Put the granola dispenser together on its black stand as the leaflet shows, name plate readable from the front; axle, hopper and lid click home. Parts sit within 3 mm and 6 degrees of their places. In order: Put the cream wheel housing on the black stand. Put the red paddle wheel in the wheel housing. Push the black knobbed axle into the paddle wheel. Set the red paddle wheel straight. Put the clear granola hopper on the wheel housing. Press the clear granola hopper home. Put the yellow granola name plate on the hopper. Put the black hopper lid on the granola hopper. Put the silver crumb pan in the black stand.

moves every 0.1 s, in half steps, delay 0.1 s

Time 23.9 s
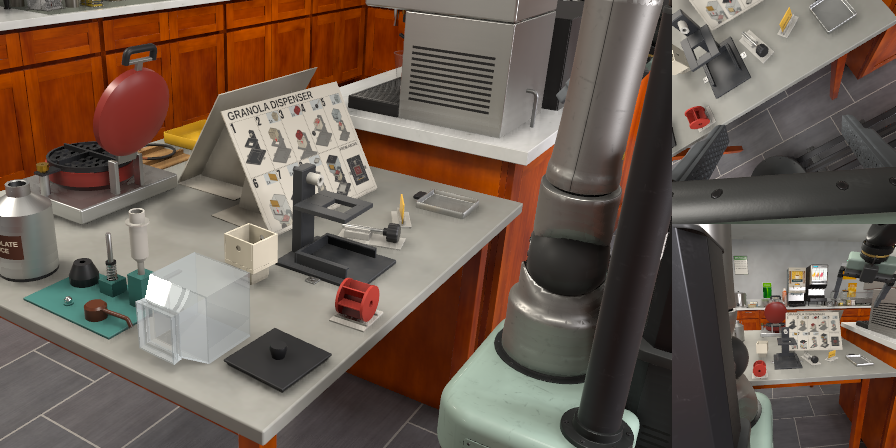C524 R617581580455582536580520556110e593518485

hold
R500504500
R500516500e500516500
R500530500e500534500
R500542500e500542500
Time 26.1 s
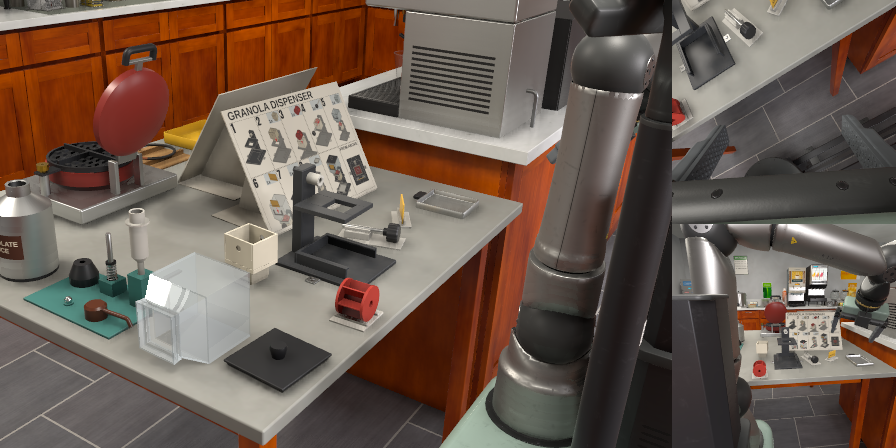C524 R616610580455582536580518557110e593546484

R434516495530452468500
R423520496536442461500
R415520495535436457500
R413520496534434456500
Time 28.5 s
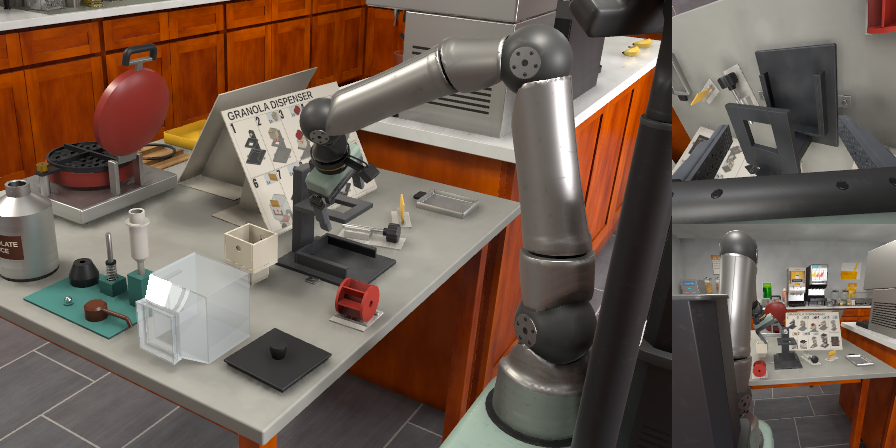C524 R506636574520584550462554425103e569553513

R413520494484434446500
R415520497482436446500
R413520496480436445500
R411520494478438446500
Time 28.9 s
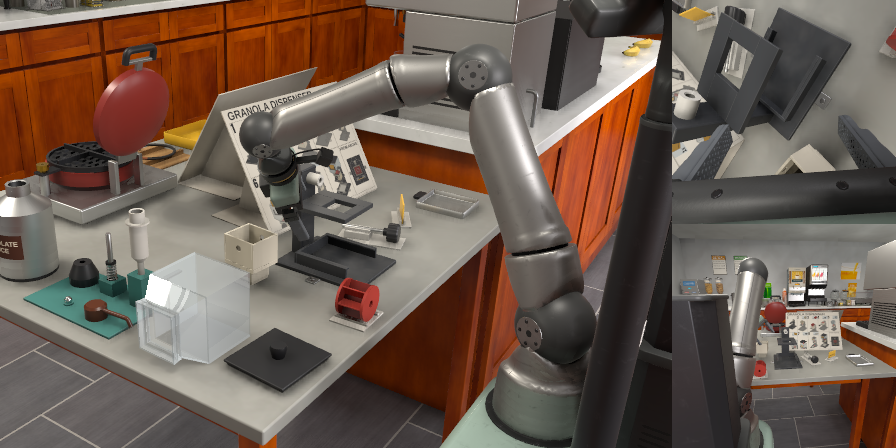C524 R487640573529580552526546415103e551565527

R415518495475440448500
R422518495475442449500
R438516496480454460500
R458510499487470470500
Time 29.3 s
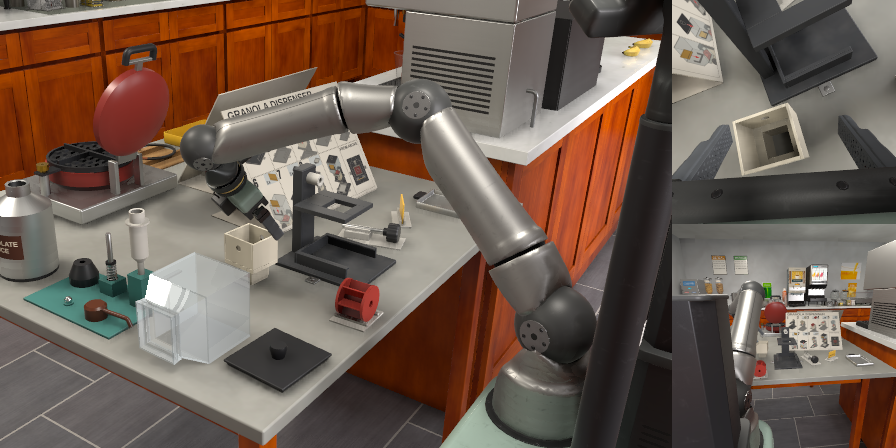C524 R468645571537577552573510432103e533581531

R479504499494484485500
hold
hold
R499500502500500500500
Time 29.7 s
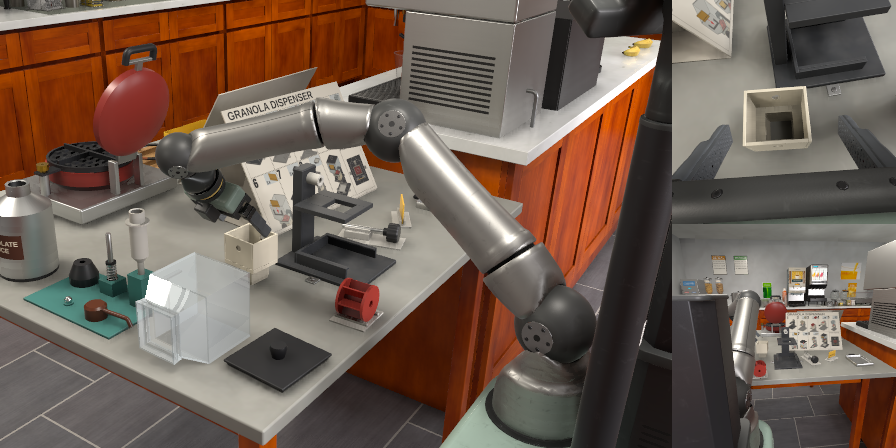C524 R464645571539575553580500440103e530583531

hold
R500500500
R499504502
R497522509e496514513
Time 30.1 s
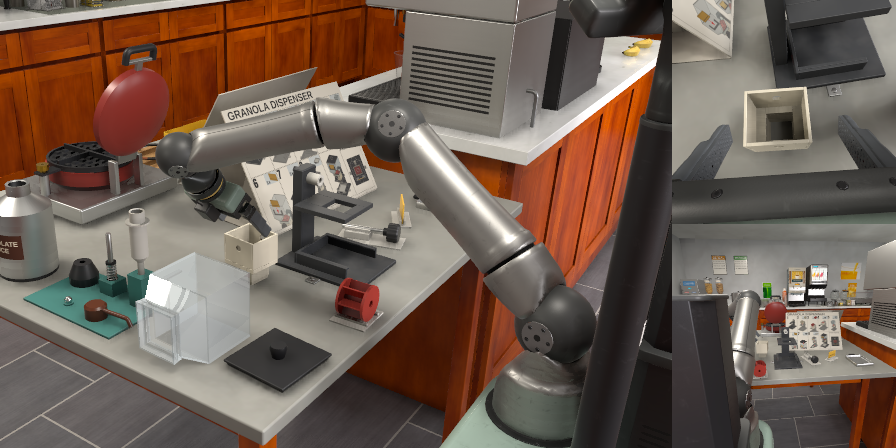C524 R464645571539575553580500440103e529584531

R497542520499502502500
R506552527
R514550528
R517544525
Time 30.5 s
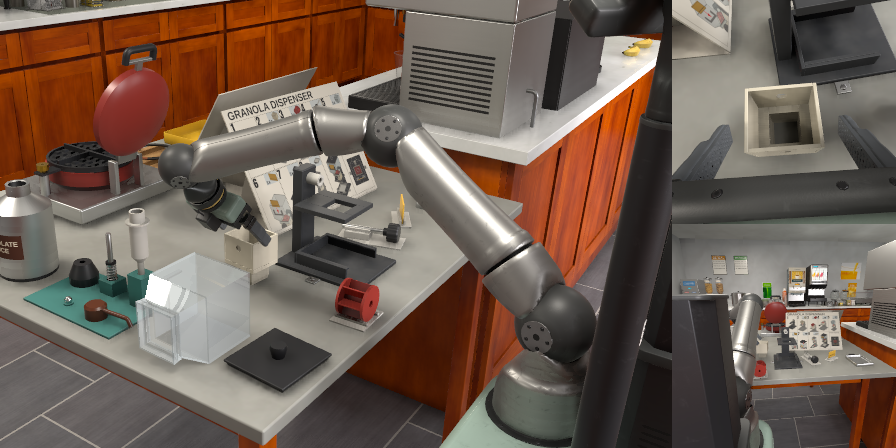C524 R465654576539576552580500439103e529588535

R516538522
R511522512
hold
hold
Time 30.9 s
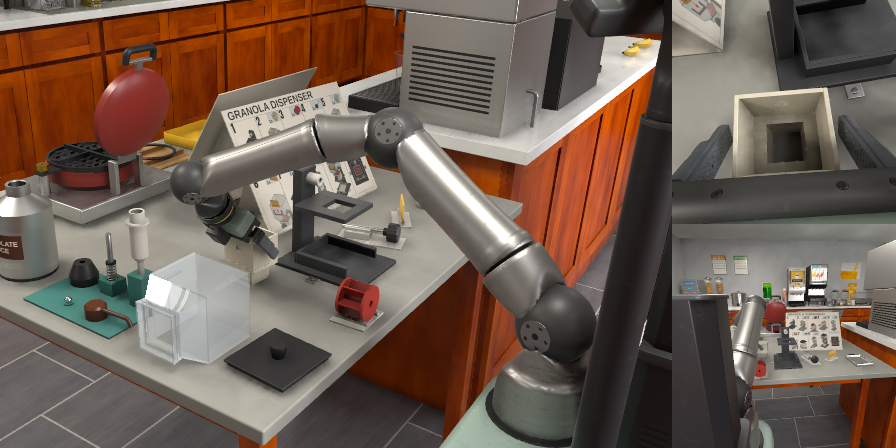C524 R468661580539576552580500440103e530589537

hold
R500500500500500500460
R500500500500500500460
R500500500500500500460
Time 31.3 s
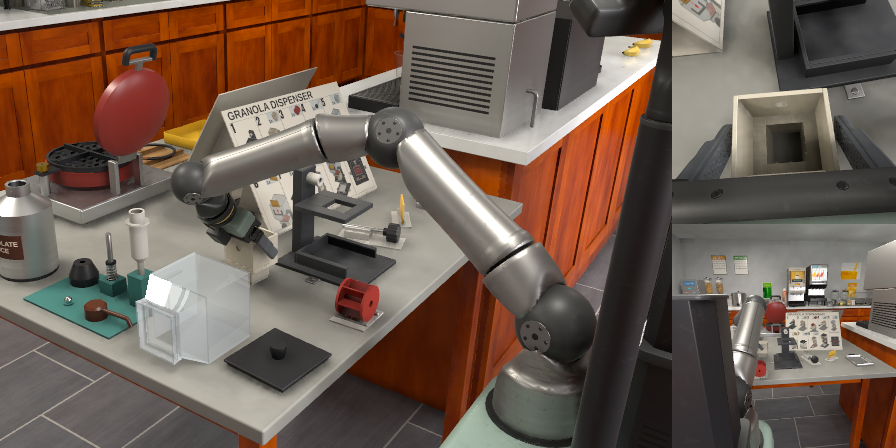C524 R468661580539576552580500440079e530589537

R500500500500500500490
R500496500500500500490
R499474496500496500490
R497448489500488500500
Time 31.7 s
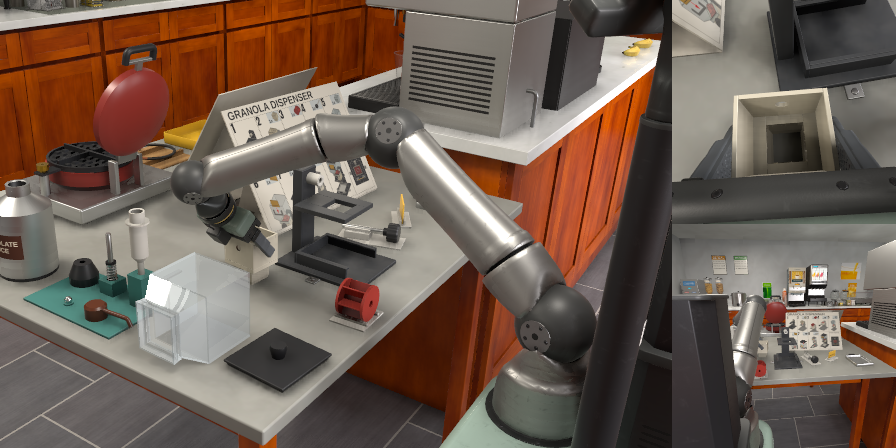C524 R468659579539576553580500441079e531587536

R494428466500472500500e534448480
R491416444501458498500e548432470
R490412429503452499500e554426459
R487416424500450500500e555432455
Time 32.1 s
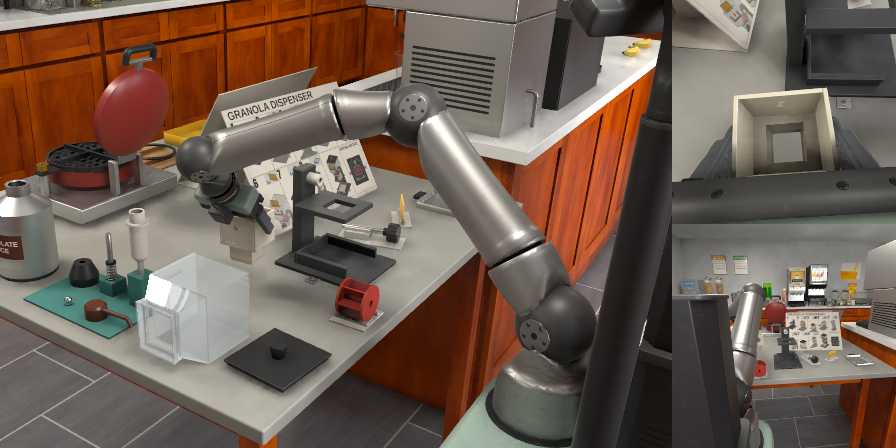C524 R466641568522575562594500466079e540573530

R485422419500450500500e555440455
R484426415500450500500
R484434410500450500500
R482442403500450500500
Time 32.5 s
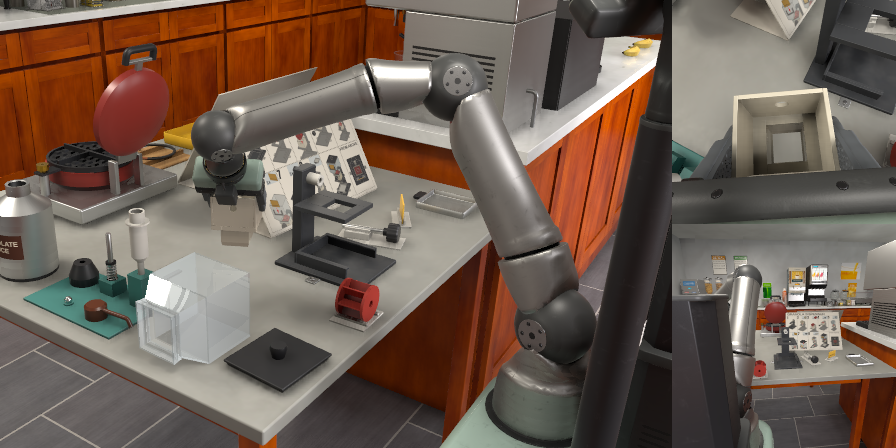C524 R463627552500575566600500500079e549564522

R478452396501450498500
R477462393499450497500e532474466
R476476389498450499500e528480473
R477488387497452501500e521486475
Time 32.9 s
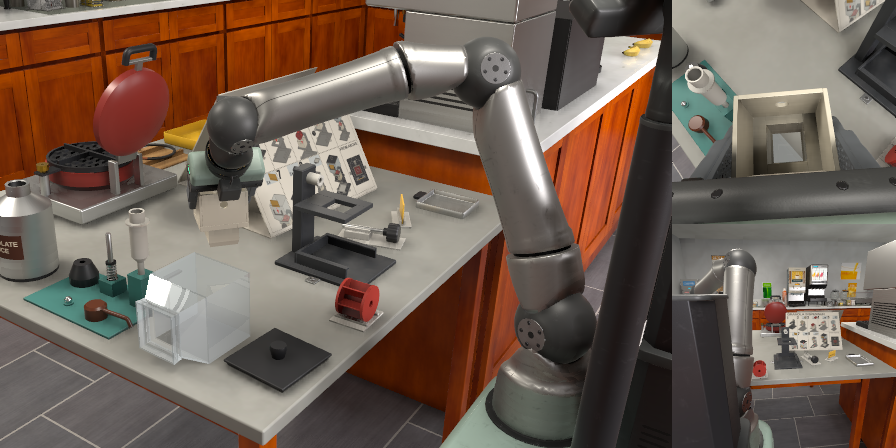C524 R458617529476575561593499538079e558556512

R474498382498450499500e513490481
R473504384500450500500e504494487
R475506386500452500500e498498493
R477506391498454499500e492502499
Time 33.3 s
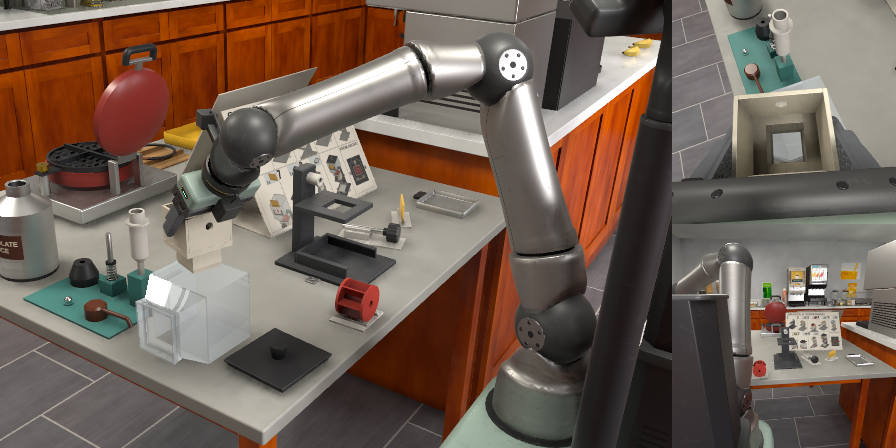C524 R453617503455575548572499570079e561553508

R482504416498464499500
R487502443498476499500
R493500470498488499500
R498498493500496500500
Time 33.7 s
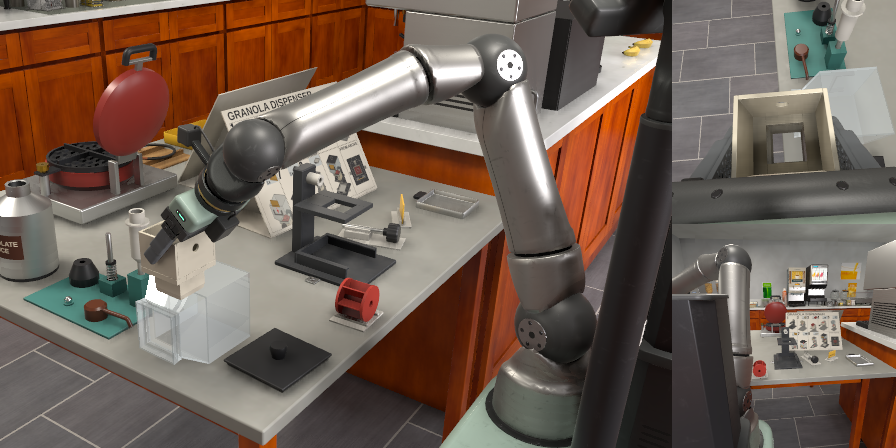C524 R449617486445576535553499585079e559554508

hold
hold
R500500500
B500496500
B500488500
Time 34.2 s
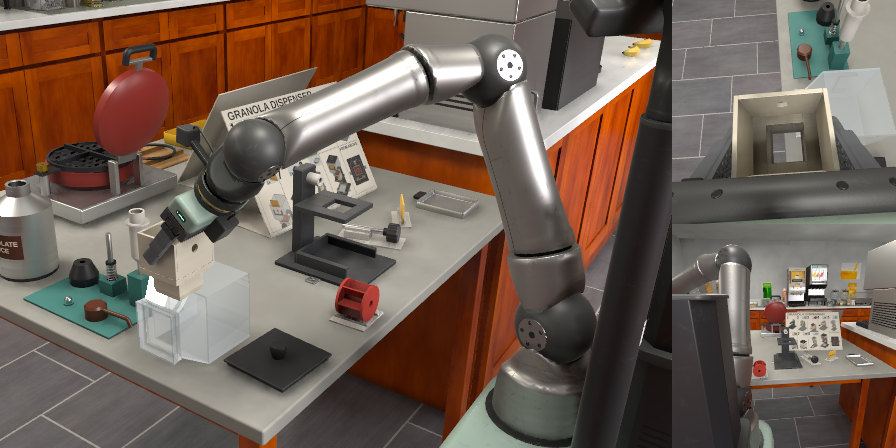C524 R449617486445576535552499585079e559554508

B500479500
B500471500
B500464500
B500457500
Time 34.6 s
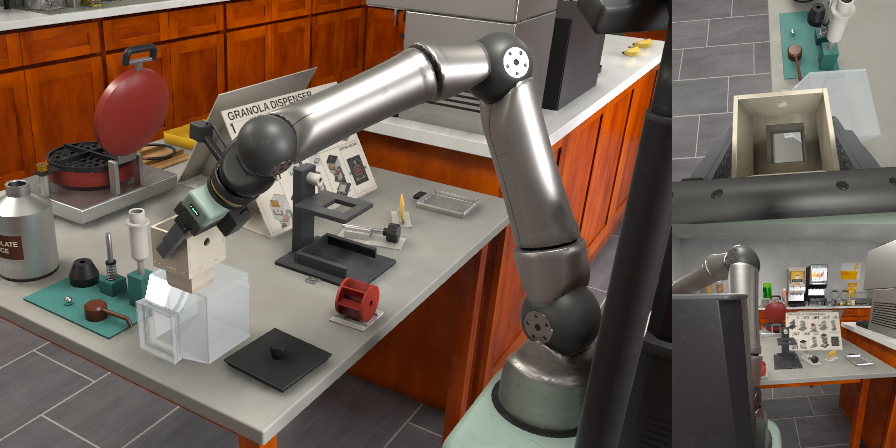C524 R454617494445576535553499585079e566554518

B500451500
B500446500
B500441500
B500437500
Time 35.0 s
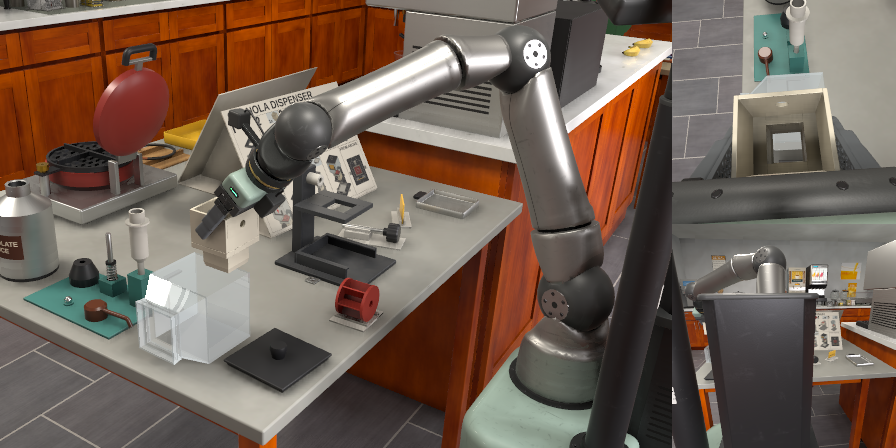C524 R466617514445576535553499585079e578554539

B500434500
B500432500
B500431500
B500432500
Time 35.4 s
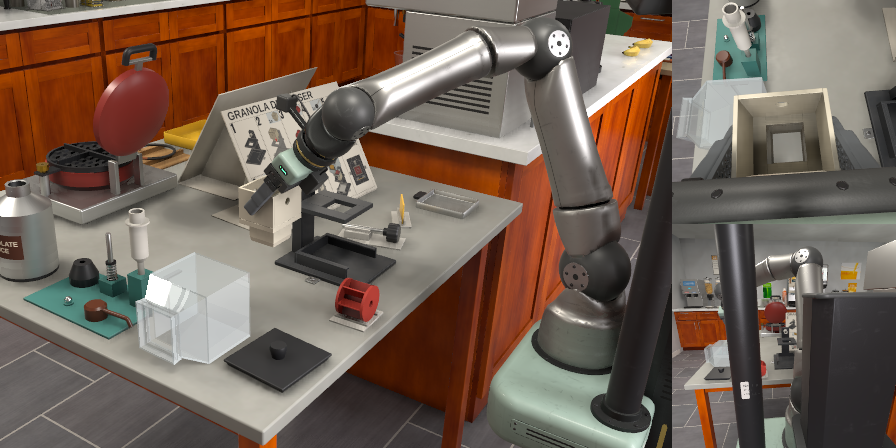C524 R482617539445576535553499585079e594554564

B500433500
B500435500
B500438500
B500443500
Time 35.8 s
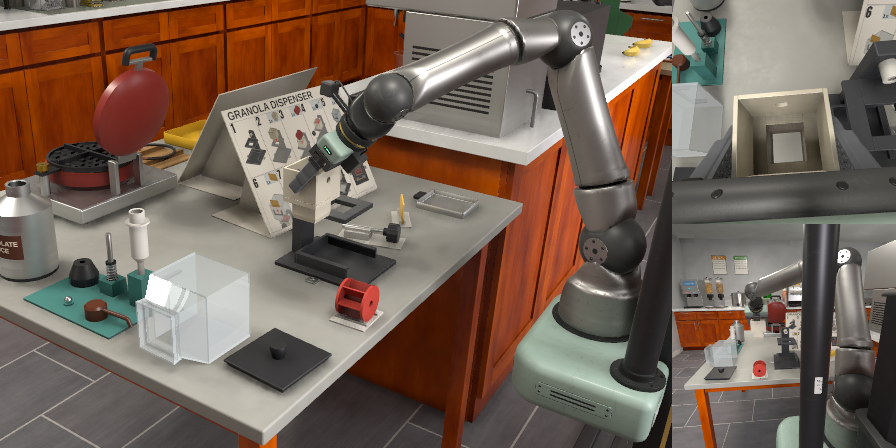C524 R498617565445576535552499585079e610554589

B500448500
B500453500
B500459500
B499466500
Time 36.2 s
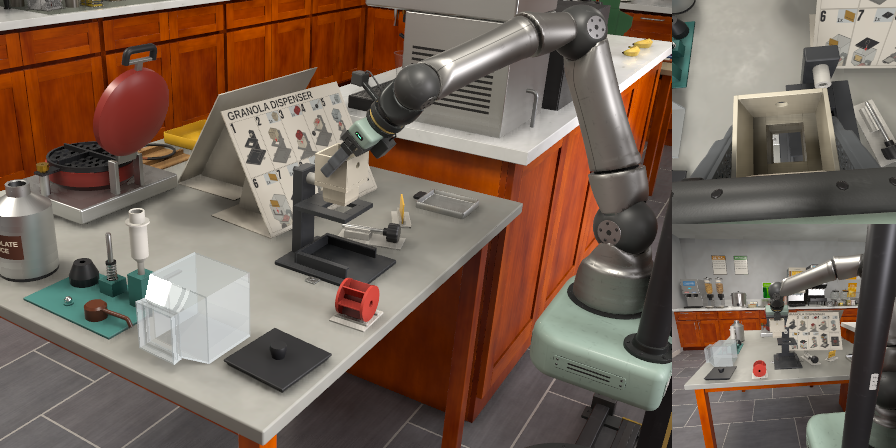C524 R509617582445576535552499585079e619554604

B499474500
B501482500
B501490500
hold
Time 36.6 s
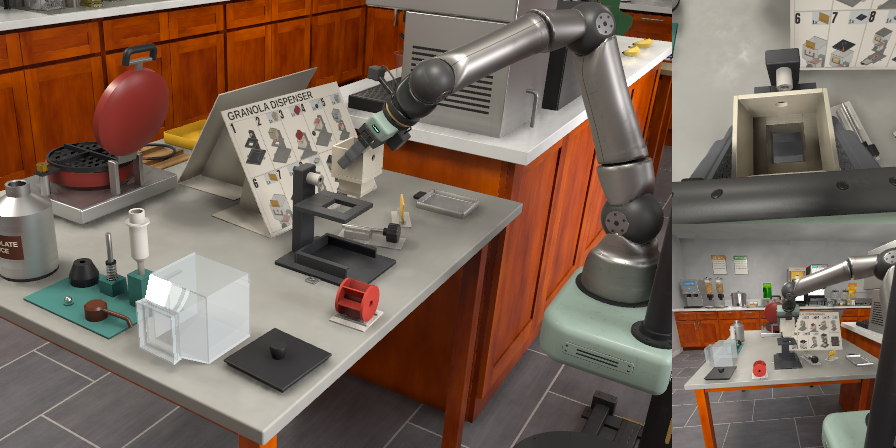C524 R515617593445576535552499585079e626554615

hold
hold
hold
hold
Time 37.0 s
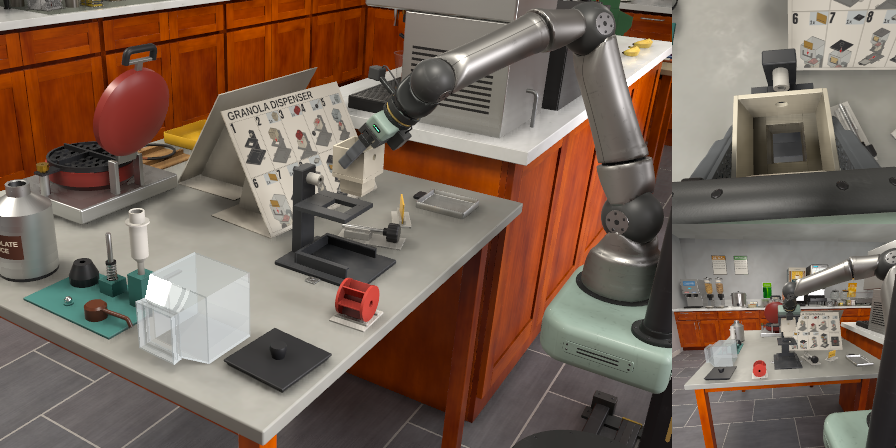C524 R515617593445576535552499585079e626554615

R482516511
R464530520
R459534522
R467526516499498502500
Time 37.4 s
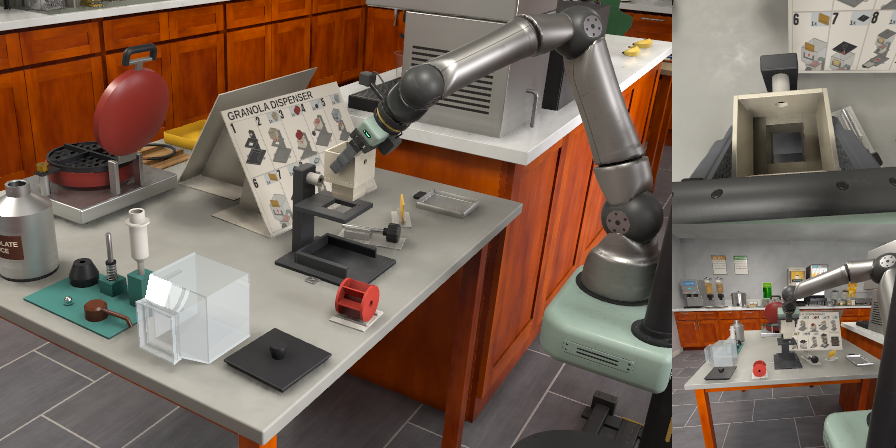C524 R509622596445576535553499585079e619557618

R482516511
hold
hold
hold
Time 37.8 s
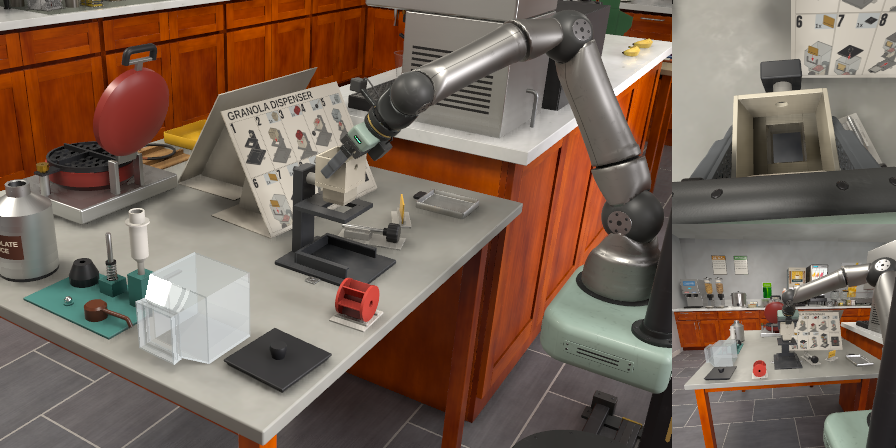C524 R507624597444576534552500585079e617559619

R499514502
R497528501498500499500
R498536499
R500534500
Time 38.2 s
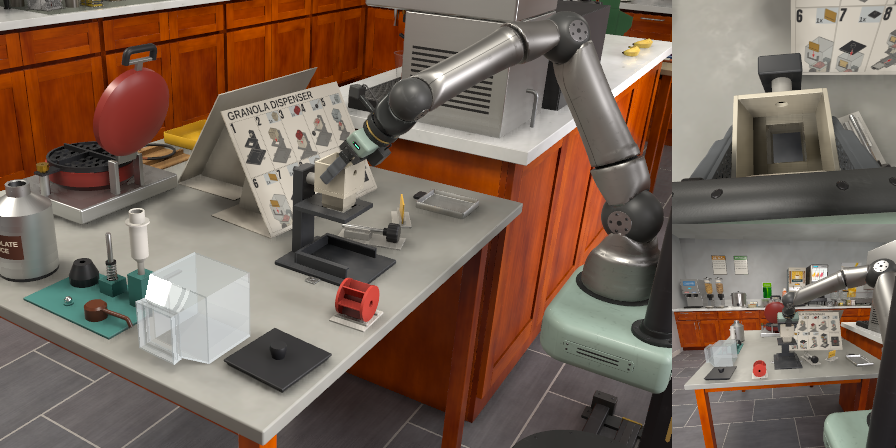C524 R507629597445576533552500585079e616560620

R499536502
R500534500e485510508
R500522500
hold
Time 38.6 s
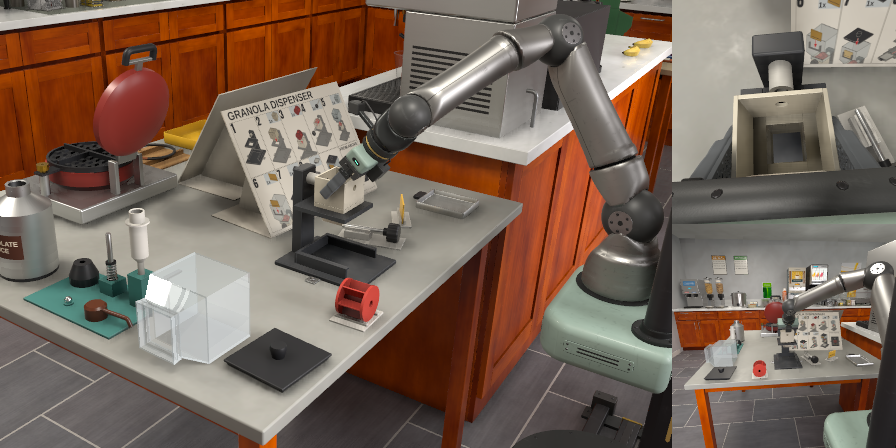C524 R507636597445576533552500585079e614561620

hold
hold
R499502502501500498520
hold
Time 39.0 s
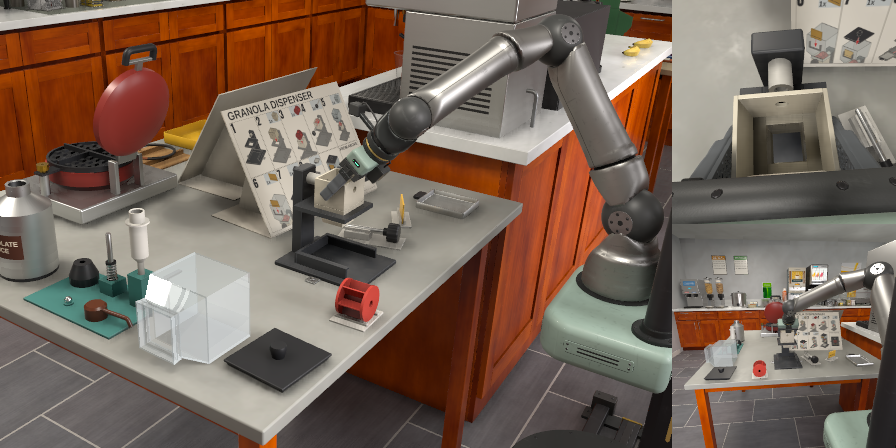C524 R507636597444576534552500586081e613561621

hold
hold
R506490496
R518474489
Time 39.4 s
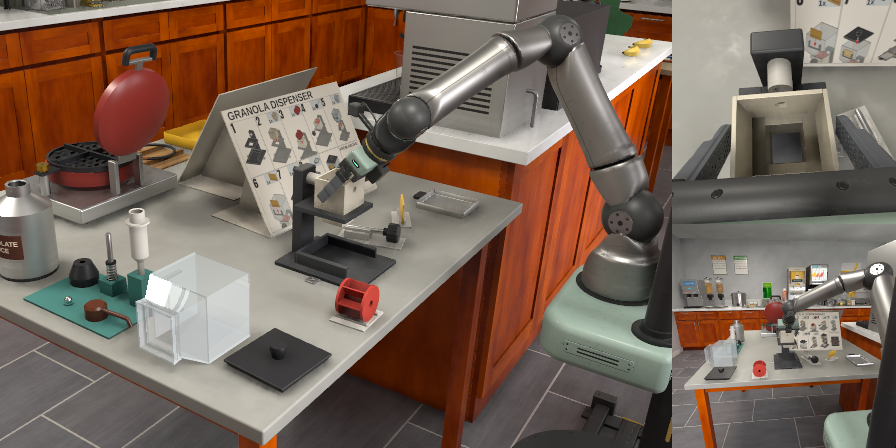C524 R507636597445576534552500586099e614561620

R529460482
R535454478
R537458466
R539468446
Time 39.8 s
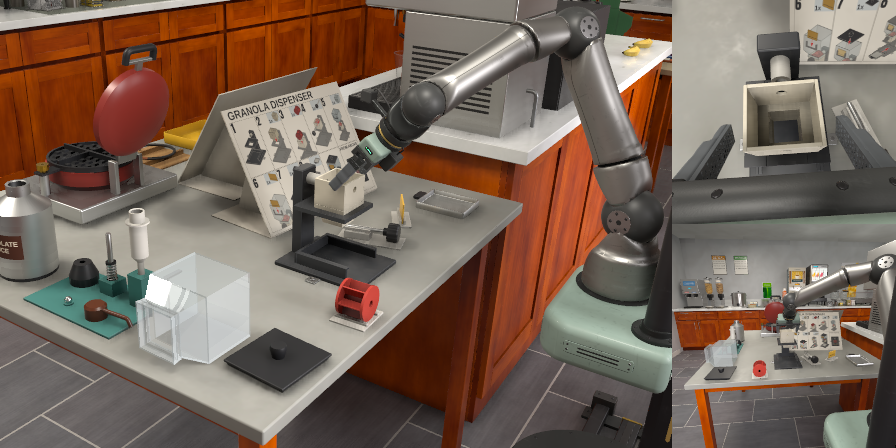C524 R515626592445576534552500586099e622555615

R535488425500498500460e509490473
R528512410500498500460
R516536406498498499471
R508552406
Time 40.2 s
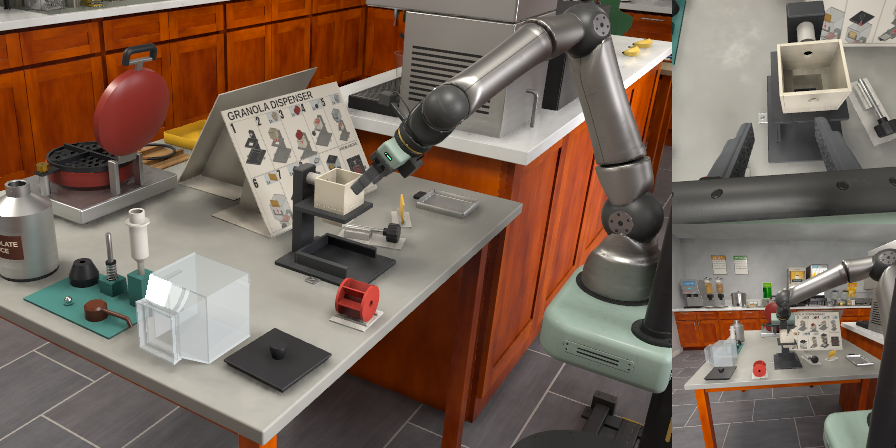C524 R521628573444576533551500586052e620555609

R504562413501498498500
R501566416
R500566418501498503500
R501562420501496503500e434540463
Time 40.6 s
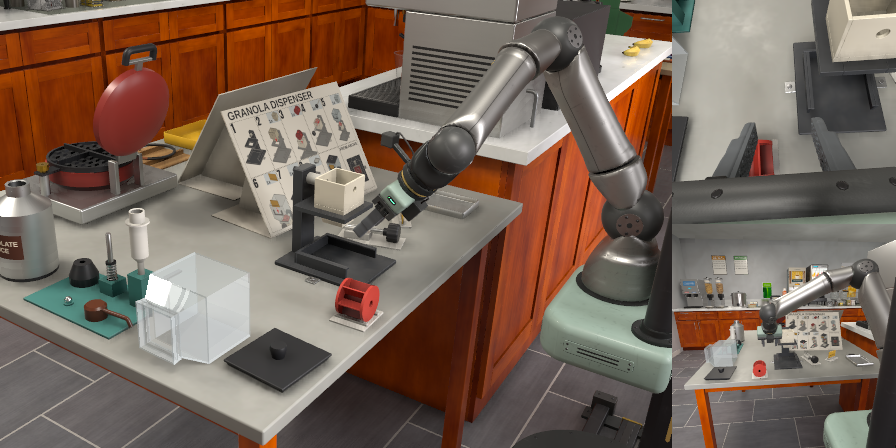C524 R521642554444576533550500587052e604562602

R502550431
R499538451
R499522470
R501508490
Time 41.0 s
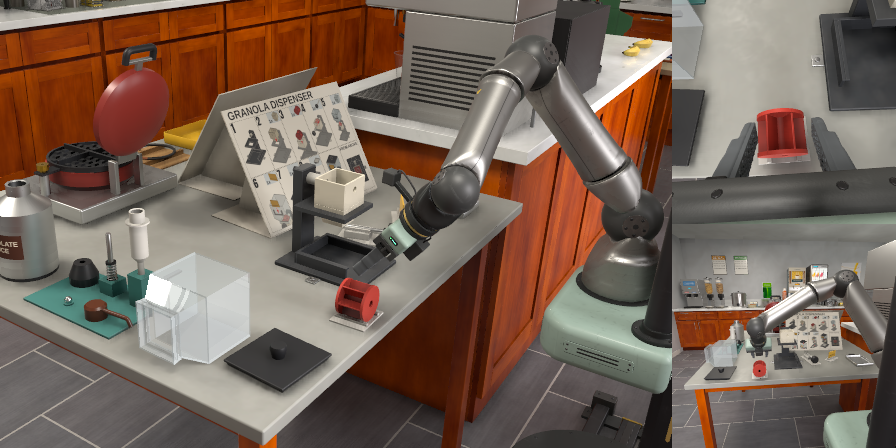C524 R521651543443576532549499587052e595568595

R500502500
hold
hold
hold
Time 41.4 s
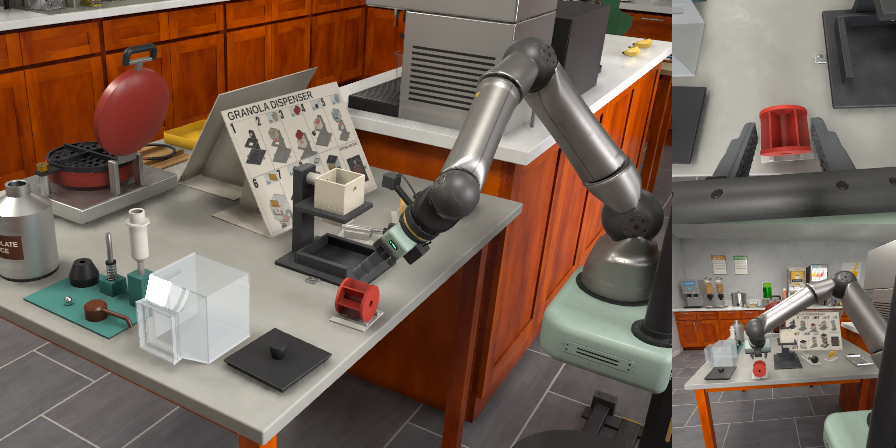C524 R521651543443576532548499587052e595568595

R492526504
R484552505
R479558506499498502500
R483550507
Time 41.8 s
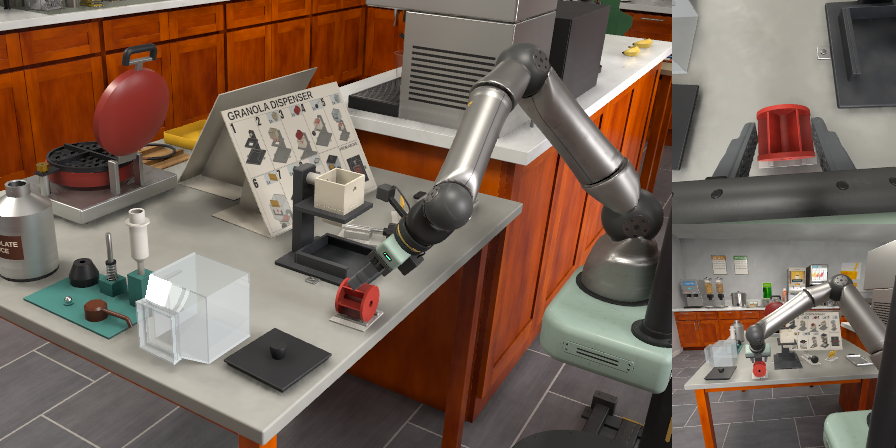C524 R518660543443576532548500588052e590572595

R492530506
hold
hold
hold
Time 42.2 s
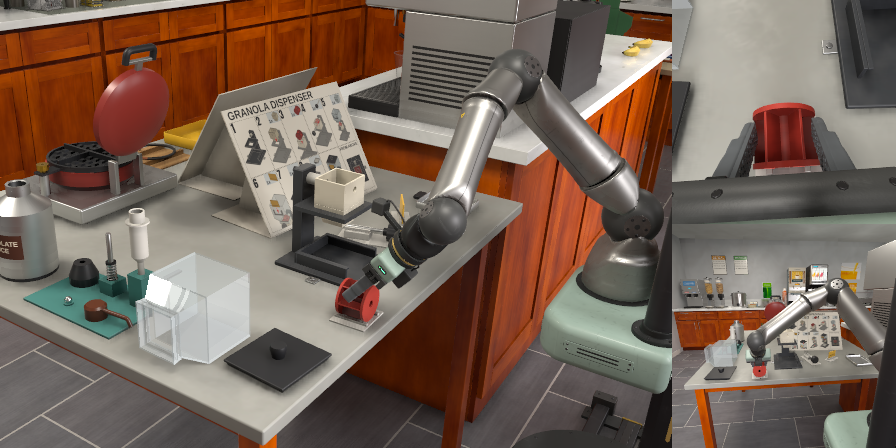C524 R517664544442575531548500588052e589574594

R500500500500500500460
R500500500500500500460
R500500500500500500460
R500500500500500500490
R500496500500500500490
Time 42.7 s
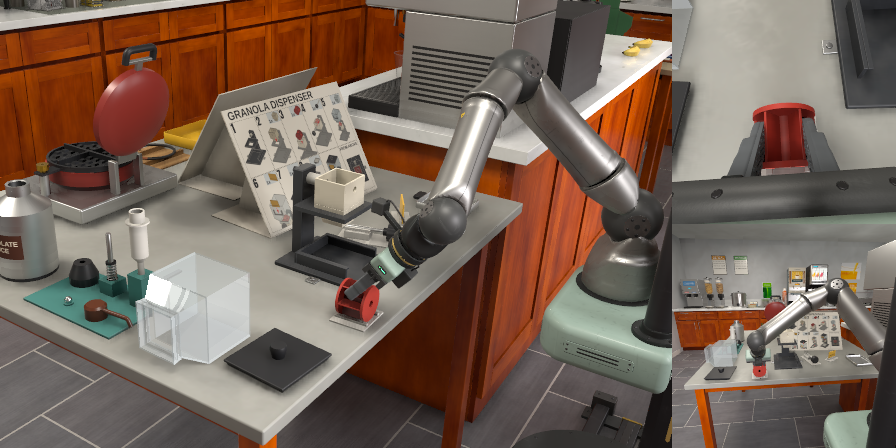C524 R517664544442575531548500588034e589574594

R497476501500500500490e506494508
R495452503e515486511
R487430513500502500500e525476513
R478414520502502501500e532472513
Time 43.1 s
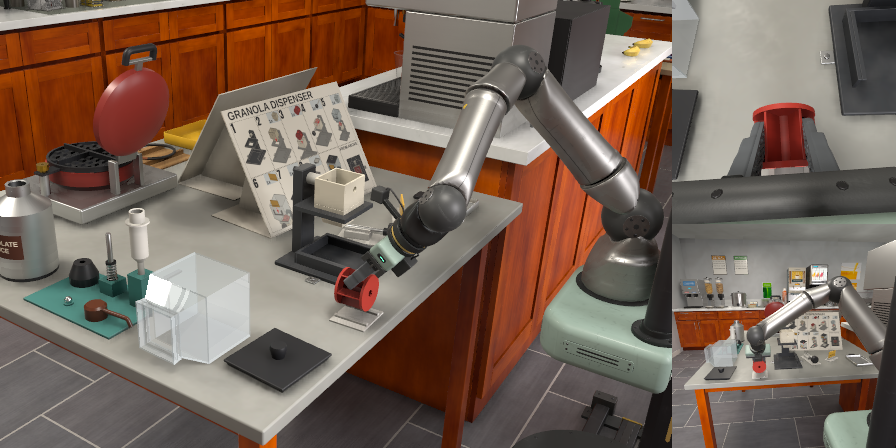C524 R516654545442575532548500588034e592571597

R471408530503502503500e533474515
R470408534e532476517
R469408542501502503500e530478518
R470410547501502503500e530480518
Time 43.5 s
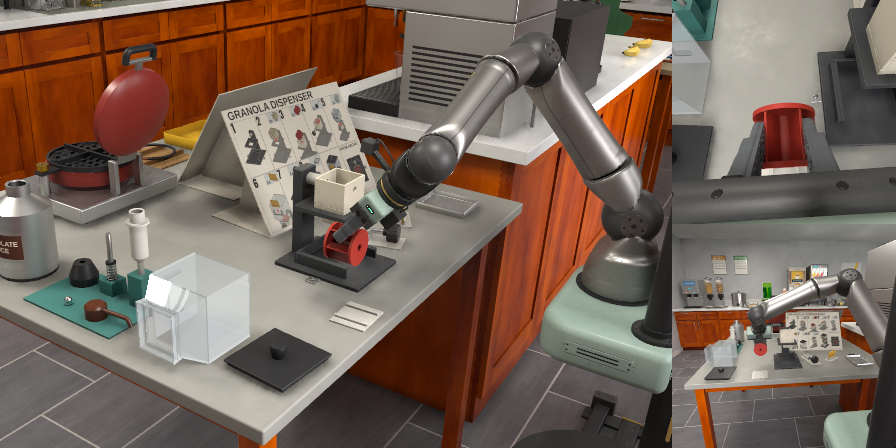C524 R509634553442574533549500587034e599565601

R476414553501502503500e532480519
R483414558501502503500e533480522
R491422566500502500500
R496432575
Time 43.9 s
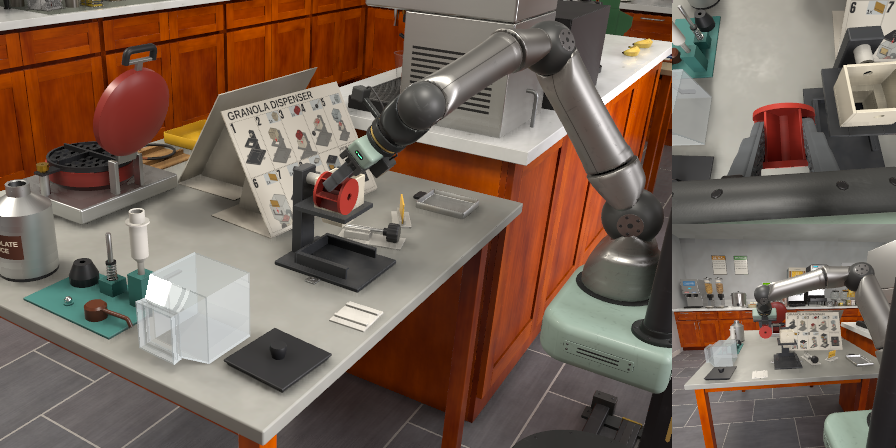C524 R505615566442573534551500586034e607561606

R505452586499502497500
R513474595499504497500
R511500594499504497500
R507516587499502497500e530494535
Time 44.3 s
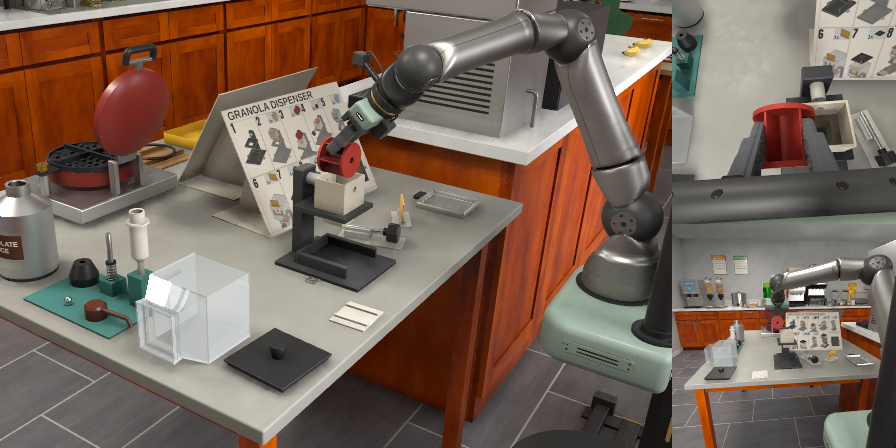C524 R507609586443575535552500585034e618556612

R503522568
R502518545
R500508519
R500502506
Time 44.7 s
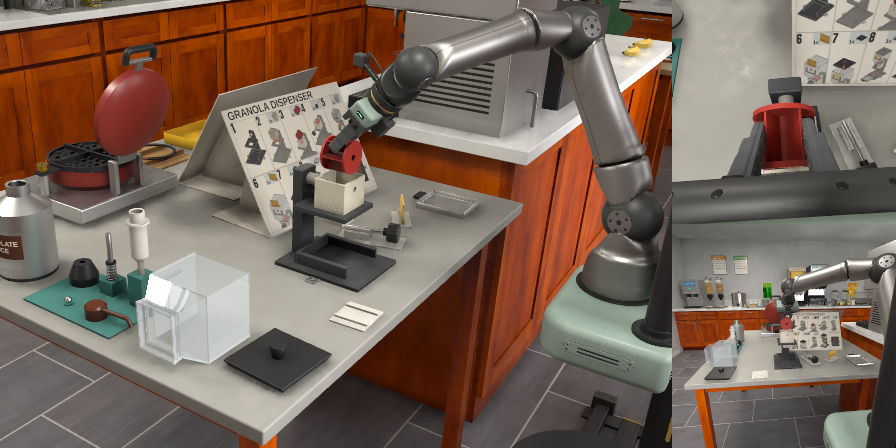C524 R507612597444575535552500585034e621556617

hold
hold
R497518501
R497536501498498499500
R500544500
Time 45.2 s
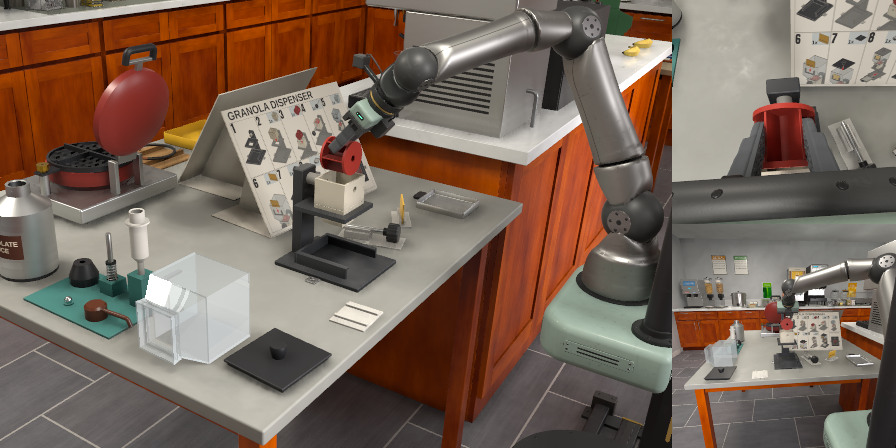C524 R507614597444575535552500585034e620556617

R503542499
R501540498
R500538500
R503532499
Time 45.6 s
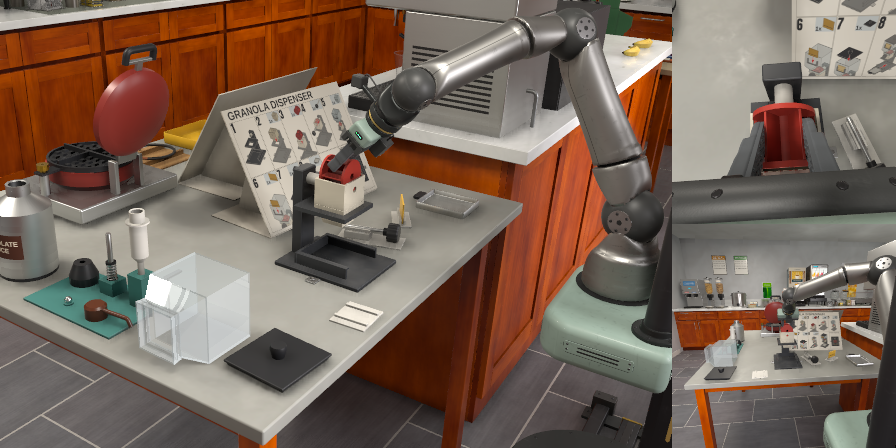C524 R507625597444576534552500586034e618558618

R503526499
R501514498
hold
hold
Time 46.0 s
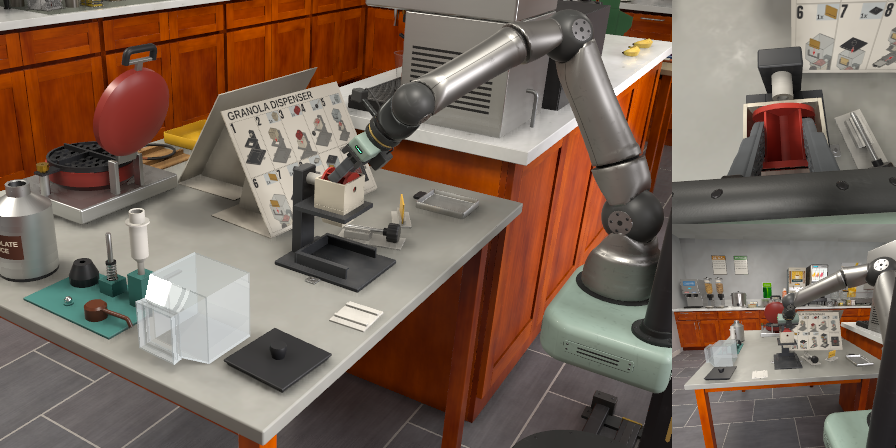C524 R507629597444575534552500586034e617558618

hold
R500500500500500500510
hold
hold
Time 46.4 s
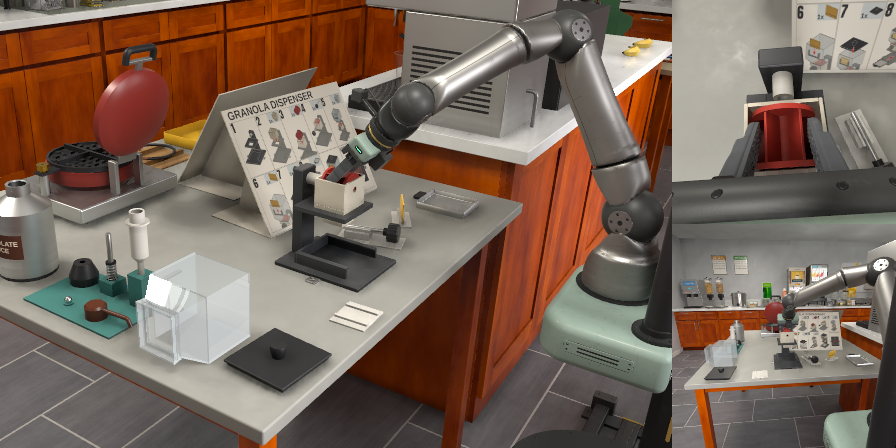C524 R507629597444576534552500586044e617558618

hold
R505490497e505500504
R513472492
R526458492
R540452494500496500500
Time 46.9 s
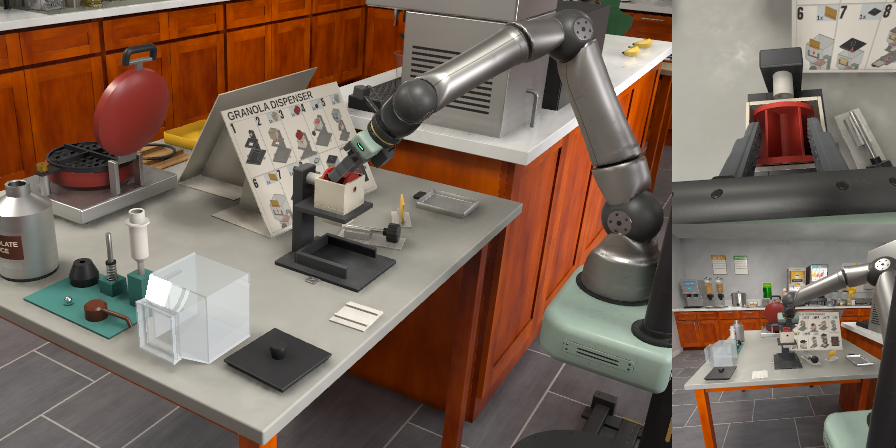C524 R509626596444576534552500586044e619558618

R551464506500494500500
R555484518499494497500e583464454
R557500525499492497500e589464422
R557510525499492497524e587470392
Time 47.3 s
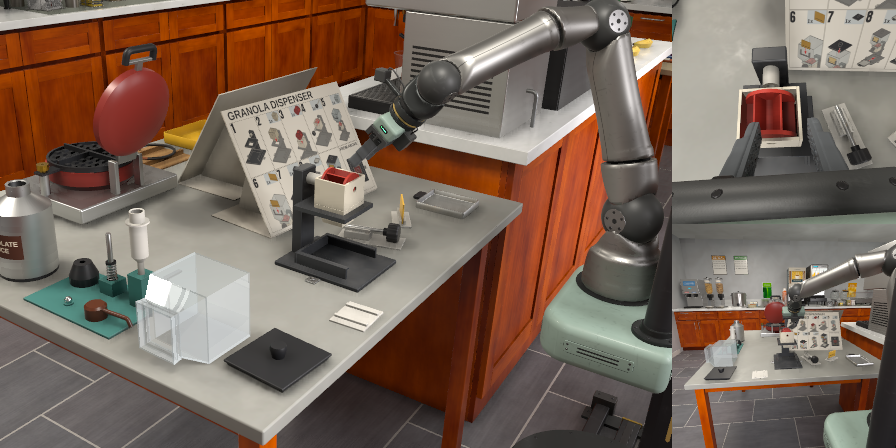C524 R521619598443576531548501588044e639548606

R549528529499492496500e564482365
R540538532501492498500e539496378
R539542536500492500500
R539556540498490499500
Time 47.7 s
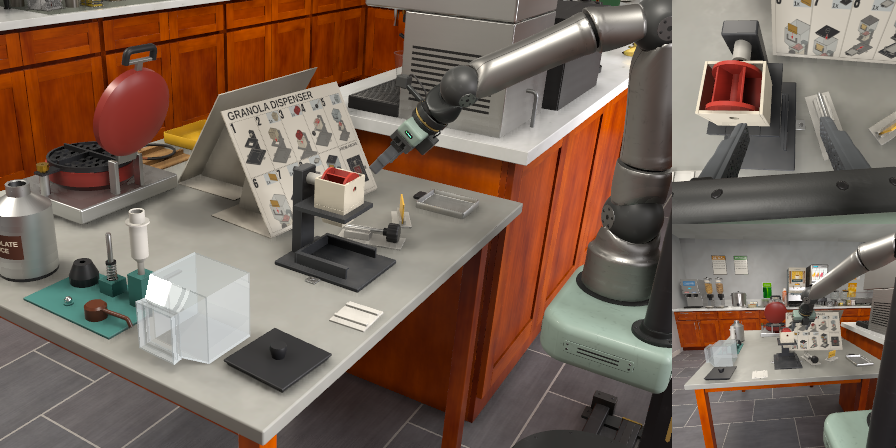C524 R531625605442577527542500591068e650546582

R534572545500490500500
R523564537500492500500
R515546526500494500500
R511540523502496501500
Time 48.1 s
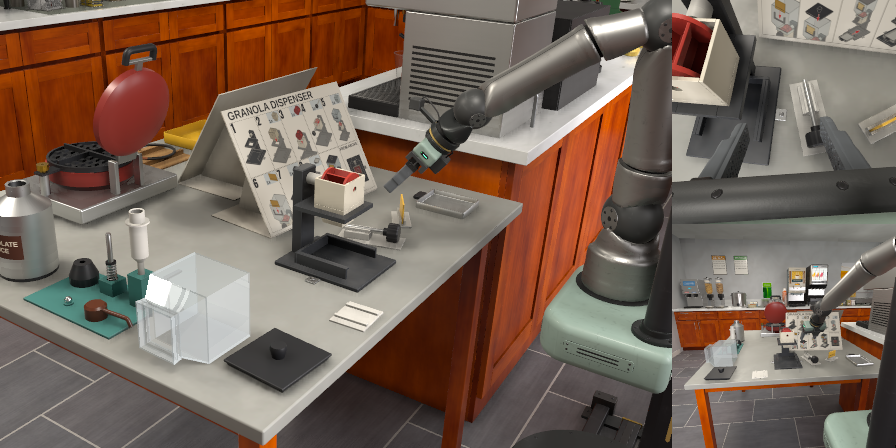C524 R538639613440577523536500593068e648546588

R511538523501496503500
R510536520499494502500
R511534518
R511532516502496501500e491504539
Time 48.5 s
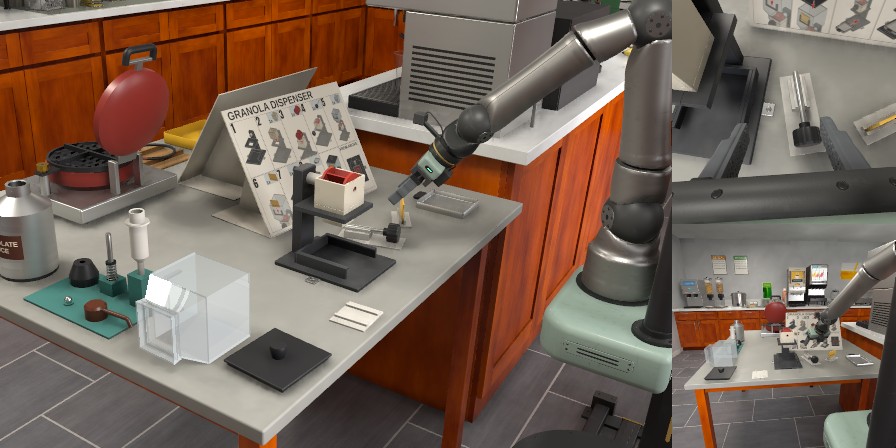C524 R540647618438576521532500595068e646546596

R509532518501494503500e489504534
R510534520
R511534516500496500500
R511534518502496501500
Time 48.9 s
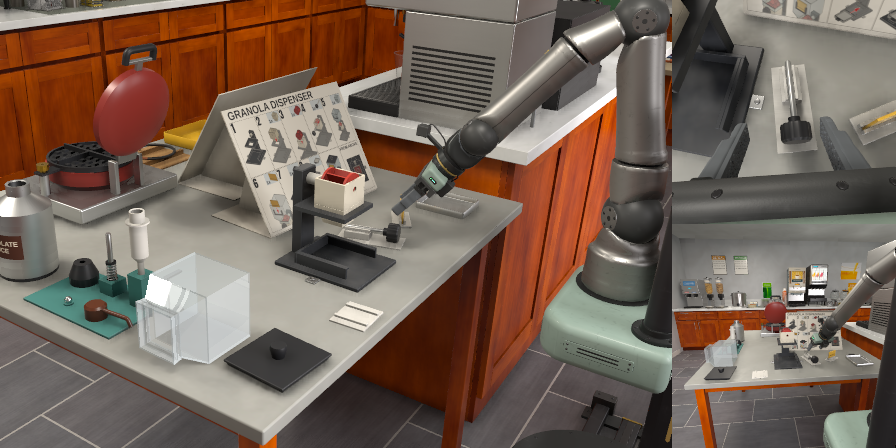C524 R542654622437575519529500596068e644548606

R506524513501496503500
hold
R502502501
R500500500
